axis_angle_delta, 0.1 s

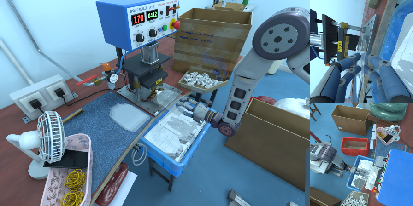R 942 -29 788, 99 -3 -10, -10 -20 -97, 0, tips 18 -8 148, 18 7 148, -18 8 148, -18 -8 148. Camera 704 478 1310, 46 -56 -69, -78 -63 -1

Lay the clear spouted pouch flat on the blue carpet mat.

position: 0.0 0.0 0.0; thumb: 0.0 0.5 -0.2; index: 0.0 -0.7 -0.3; middle: 0.0 -0.8 -0.2; ring: 0.0 0.8 -0.3
